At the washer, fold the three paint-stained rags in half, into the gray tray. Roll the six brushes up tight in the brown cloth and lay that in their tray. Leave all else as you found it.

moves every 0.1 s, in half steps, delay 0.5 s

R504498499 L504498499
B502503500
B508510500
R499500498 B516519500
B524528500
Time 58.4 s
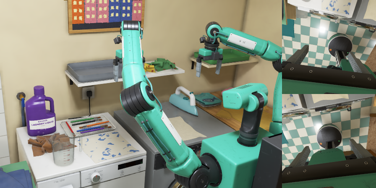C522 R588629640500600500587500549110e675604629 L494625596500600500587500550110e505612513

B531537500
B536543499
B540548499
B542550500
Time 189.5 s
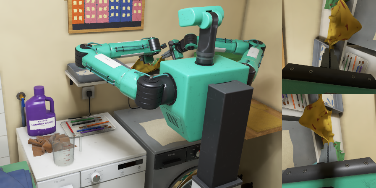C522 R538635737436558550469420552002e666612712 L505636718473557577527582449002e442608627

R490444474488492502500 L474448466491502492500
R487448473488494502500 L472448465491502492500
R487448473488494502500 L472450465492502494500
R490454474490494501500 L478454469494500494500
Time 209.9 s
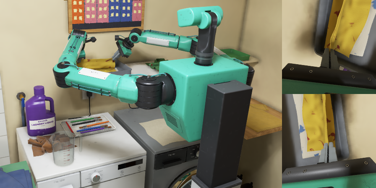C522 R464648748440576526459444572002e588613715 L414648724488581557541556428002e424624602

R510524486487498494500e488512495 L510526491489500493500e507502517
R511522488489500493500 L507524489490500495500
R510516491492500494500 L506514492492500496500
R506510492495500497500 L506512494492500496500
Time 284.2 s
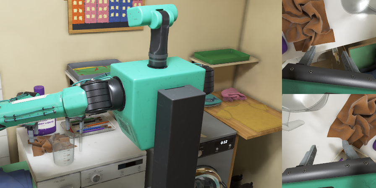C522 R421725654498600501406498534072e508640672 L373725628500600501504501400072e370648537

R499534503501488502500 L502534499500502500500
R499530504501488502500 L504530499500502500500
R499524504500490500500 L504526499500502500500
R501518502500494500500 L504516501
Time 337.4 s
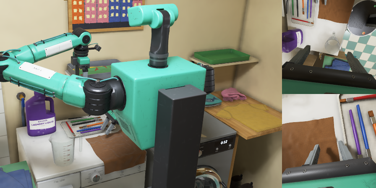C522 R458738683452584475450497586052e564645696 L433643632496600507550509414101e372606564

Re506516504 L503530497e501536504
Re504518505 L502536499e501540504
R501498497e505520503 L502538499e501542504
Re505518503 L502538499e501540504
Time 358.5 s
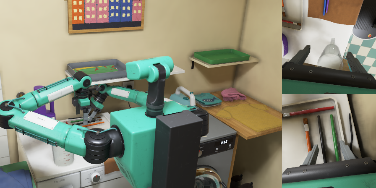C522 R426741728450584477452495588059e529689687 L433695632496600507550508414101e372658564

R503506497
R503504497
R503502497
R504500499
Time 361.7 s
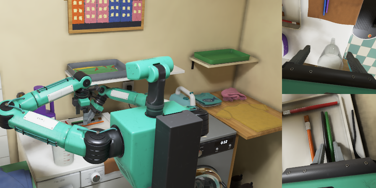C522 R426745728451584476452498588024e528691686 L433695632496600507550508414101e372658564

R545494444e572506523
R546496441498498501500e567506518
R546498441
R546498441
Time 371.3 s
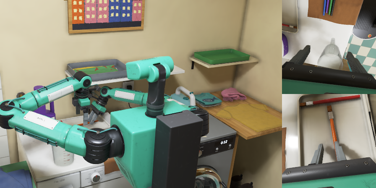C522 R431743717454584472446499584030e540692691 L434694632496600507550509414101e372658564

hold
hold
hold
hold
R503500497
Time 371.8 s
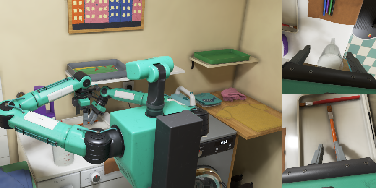C522 R431743717454584472446499584031e540692691 L433695632496600507550508414101e372658564

R503504497
R503506497
hold
R504506499499500498500
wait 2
R506506498
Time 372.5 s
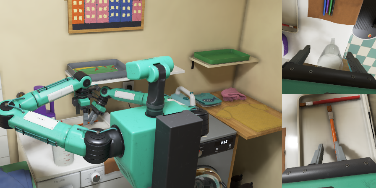C522 R431743717454584472446498584031e540692691 L433694632496600507550509414101e372658564

R510506497
R515506495
R518506492
R520506491
R521506493
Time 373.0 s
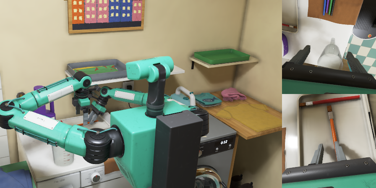C522 R431743717454584472446498584031e540692691 L433695632496600507550509414101e372658564

R519504494
R519506494
R519506494
R519506494
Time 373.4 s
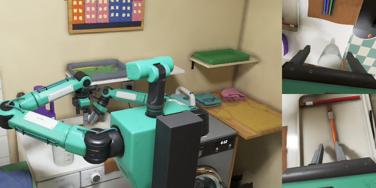C522 R433743716453584472446498584031e543693692 L433695632496600507550509414101e372658564

R518504492
R518506492
R517506493
hold
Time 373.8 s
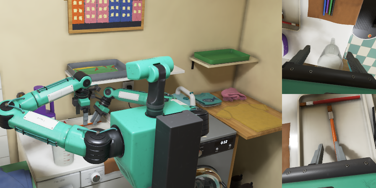C522 R436743716454584472446498584031e547693693 L433695632496600507550508414101e372658564

R508506498
hold
hold
R504500499
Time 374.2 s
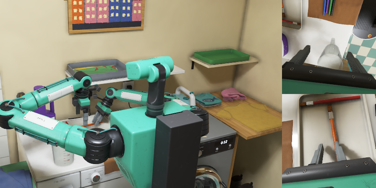C522 R440743714454584472446498584031e551694694 L433695632496600507550509414101e372658564

R504494499
R503488497
R501484497
R501488497
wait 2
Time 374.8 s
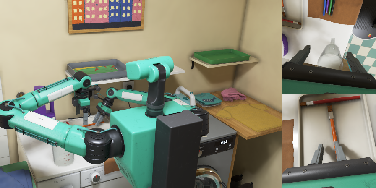C522 R440743714454584472446498584031e552694695 L433695632496600507550509414101e372658564

hold
R497498499
R491498499
R483498499
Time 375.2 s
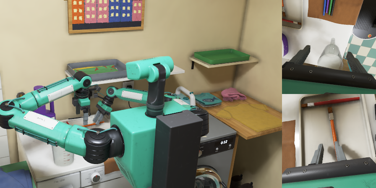C522 R440741714454584472446499584031e552693695 L433694632496600507550509414101e372658564

R479498499501500502500
R475498500
R477498499
R481498500
R487498500
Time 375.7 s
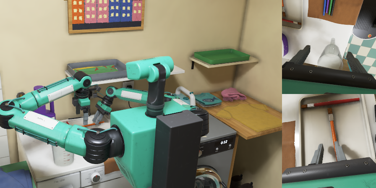C522 R439741714454584472446499584031e551693694 L434694632496600507550509414101e372658564

hold
hold
hold
hold
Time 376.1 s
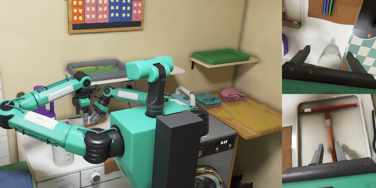C522 R434741714454584472446499584031e545693693 L433695632496600507550508414101e372658564

hold
hold
R504498499
hold
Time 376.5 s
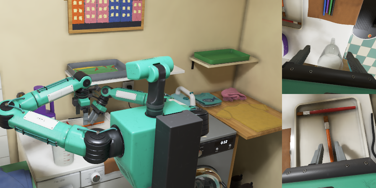C522 R432741714454584472446498584031e543693692 L433695632496600507550508414101e372658564

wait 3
R502500499
R501504497
R501506497
R501508497501498502500
R501508497
R501508497
R501508497
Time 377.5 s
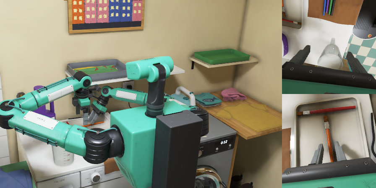C522 R432741715454584472446498584031e543693692 L433695632496600507550508414101e372658564

R501508497
R501506497
hold
hold
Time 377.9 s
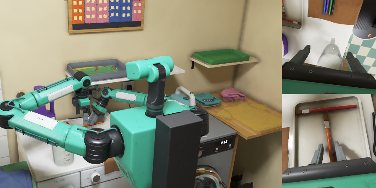C522 R432743714453584472446498584031e543694692 L433695632496600507550508414101e372658564

hold
R502498499498500501487
hold
hold
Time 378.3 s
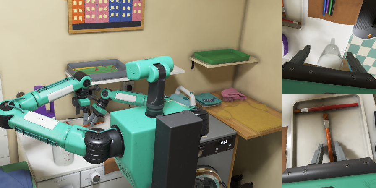C522 R432745714453584472446498584031e543695692 L433695632496600507550508414101e372658564

R504496499
R504496499502500499491
hold
hold
hold
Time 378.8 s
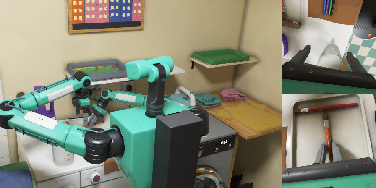C522 R432745714453584471446499584018e542695691 L433695632496600507550508414101e372658564

R502498499500500500497
hold
hold
hold
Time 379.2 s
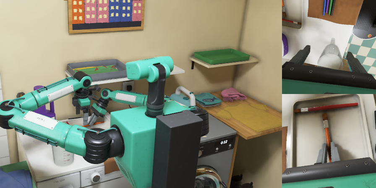C522 R432745714454584472445498584011e543695691 L433695632496600507550508414101e372658564

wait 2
R503494497
R503490497
R504482494501502502500e501492504
R508478491e508488506
R518480484500502500500e520492508
R527484472500502500500e531500511
R538488461500504500500e549502514
R545490450e561498514
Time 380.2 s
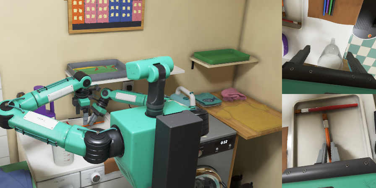C522 R432744714453584472446498584011e543695692 L433695632496600507550508414101e372658564

R552494446498502501500
R552494446498504501500
R552496446
R552496446500502500500
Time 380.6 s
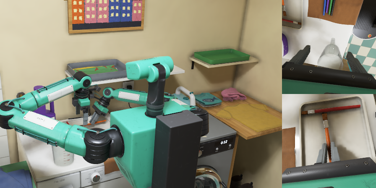C522 R436740710453584473447498585011e549693694 L433695632496600507550508414101e372658564

R551498444
R551498444e547496502
R551498444
R551498444
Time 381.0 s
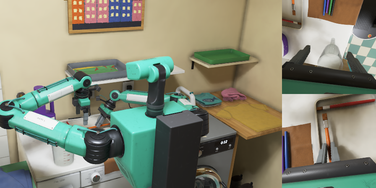C522 R446739699451583474450498587011e563693697 L434694632496600507550508414101e372658564

R551502442499500498500
R547500445
R540502454
R532504462e524502496
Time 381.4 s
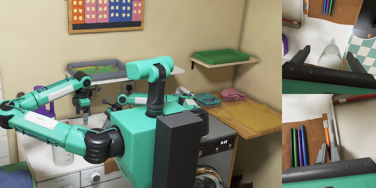C522 R457739687451583475451497587011e575693697 L434694632496600507550508414101e372658564

R521508474e514502498
R512510484e504502499
R506510492
R503506495
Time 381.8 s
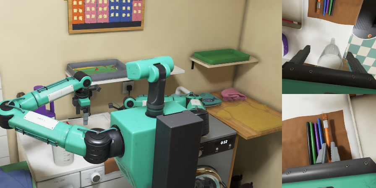C522 R467739675452584475451498587011e585693697 L434695632496600507550508414101e372658564

hold
hold
hold
hold
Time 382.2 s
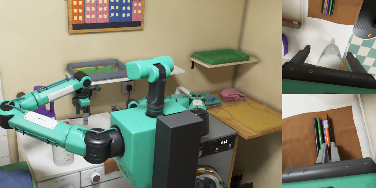C522 R470742671452584475451498587011e589693696 L434695632496600507550508414101e372658564

hold
hold
R499498498
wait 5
R501498497500500500503
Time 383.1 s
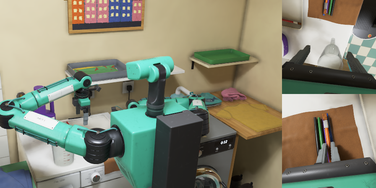C522 R470742670452584474451498587011e589694696 L434695632496600507550508414101e372658564

hold
R501498497500500500505
hold
R502494499
R502486499
R499482503500502500503
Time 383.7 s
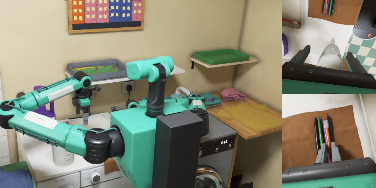C522 R470742670452584474451498587014e589694696 L434695632496600507550508414101e372658564

R492482507500506500500
R480486515500512500500
R467490523500522500500
R459494530498528501504
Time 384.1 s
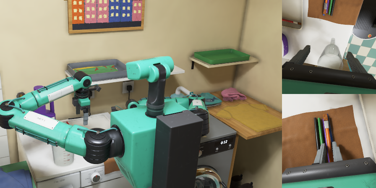C522 R470742670452584474451498587019e589693696 L434695632496600507550508414101e372658564

R456496533498530501500
R455496536500532500500
R457496535500534500500e457490503
R457498535500534500503
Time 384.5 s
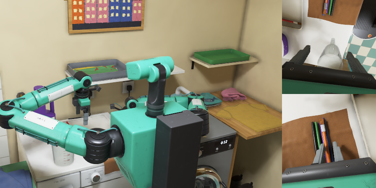C522 R467738673450584478457498590022e587692697 L434695632496600507550509414101e372658564

R457498535500532500500
R456498533498532501500
R455496529500532500500
R455498525500532500500
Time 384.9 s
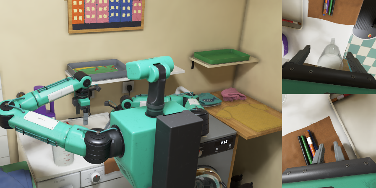C522 R458738681446584489478499598026e580692697 L434695632496600507550508414101e372658564

R456500520500532500500
R457502516500534500500
R458500513500532500500
R458500513500532500500
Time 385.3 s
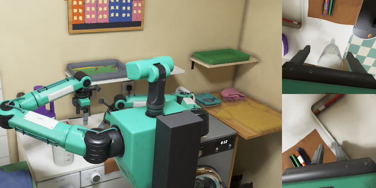C522 R448738688445584501503500600029e572691698 L433695632496600507550508414101e372658564

R457500516501532502500
R457500516503532501500e439494486
R459500515500532500500
R460500513500534500500
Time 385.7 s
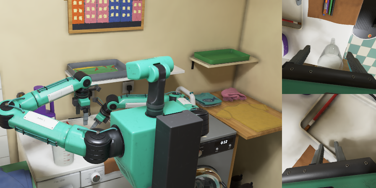C522 R438738692447584514526500596029e561691697 L433695632496600507550508414101e372658564

R460500513500534500500
R458500513500532500500
R460500513500532500500
R461502508500530500500
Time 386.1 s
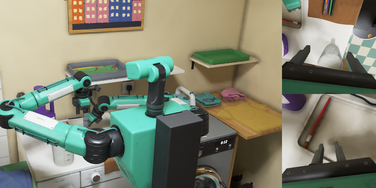C522 R428739696452584526548500588029e549691694 L433695632496600507550508414101e372658564

R461500502502530499500
R461500498502530499500
R463500495501528502500
R471502495501522502500
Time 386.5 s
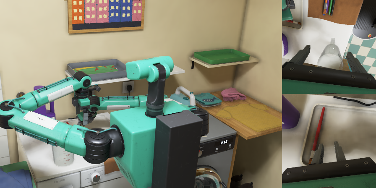C522 R419739699460584536568501573029e535691690 L433695632496600507550509414101e372658564

R480500498500516500500
R491498499500510500500
R497498499
hold
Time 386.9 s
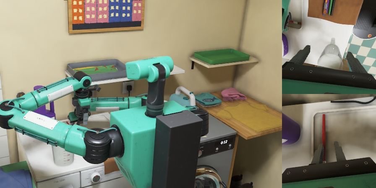C522 R410740700470584545583500556029e522691682 L433695632496600507550508414101e372658564

hold
hold
hold
hold
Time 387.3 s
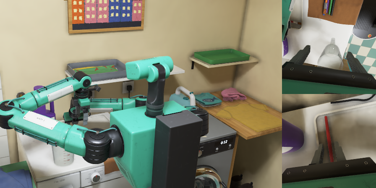C522 R406740700474584548588500547029e514691676 L433695632496600507550508414101e372658564

R504496499
hold
R504496501
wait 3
R503500497
R503504497
R504506499
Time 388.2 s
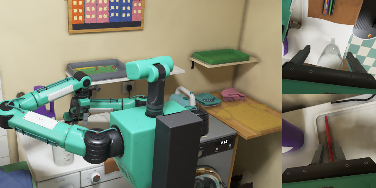C522 R406740700474584548588500547029e513691676 L433695632496600507550508414101e372658564

R504508499
R504510499e495500497
R504510499
R502508499
R504508499
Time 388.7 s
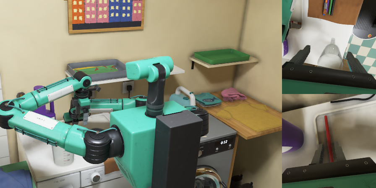C522 R406741699474584548588500547029e514691676 L433695632496600507550508414101e372658564

R504506499500502500500
R504504499
hold
hold
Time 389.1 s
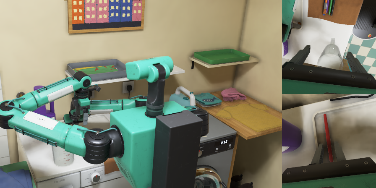C522 R406744699474584548588500547029e514691676 L433695632496600507550508414101e372658564

hold
R502498499500500500489
hold
hold
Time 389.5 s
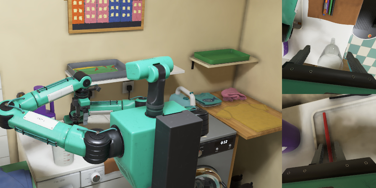C522 R406745699475584548589500546029e513692676 L433695632496600507550509414101e372658564

R504498499
R504498499500500500491
hold
R504498499500500500497
hold
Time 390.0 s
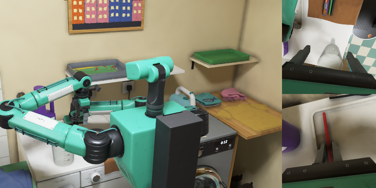C522 R406745699475584548589500546018e513692676 L433695632496600507550509414101e372658564

R502498499500500500497
hold
hold
hold
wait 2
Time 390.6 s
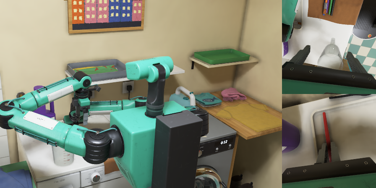C522 R407745699475584548589500546011e513692676 L433695632496600507550508414101e372658564

R504494499
R504490499
R504484499501500502500
R504480501501498502500
R509478501501496502500
R515478501500492500500
R527482504500484500500
R535488505500478500500
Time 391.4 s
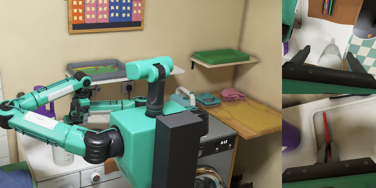C522 R407744699475584548589500546011e513692676 L433695632496600507550508414101e372658564

R542492506500474500500
R543494503500472500500
R544494499500470500500e561496533
R542494493500470500500
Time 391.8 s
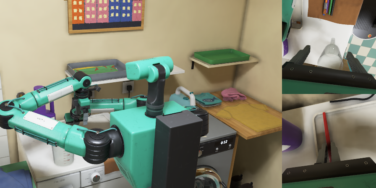C522 R408741700473584548587500549011e516691678 L433695632496600507550508414101e372658564

R543494488500470500500
R541496485500470500500
R542496487500470500500
R542496487500472500500
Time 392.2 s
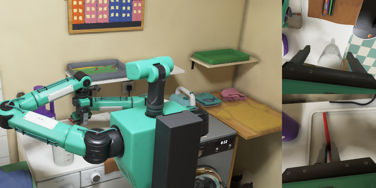C522 R416739701465584542577500564011e528691686 L433695632496600507550508414101e372658564

R544496486500472500500
R543494484500470500500
R543494484498470501500
R543496484498470501500e552496511
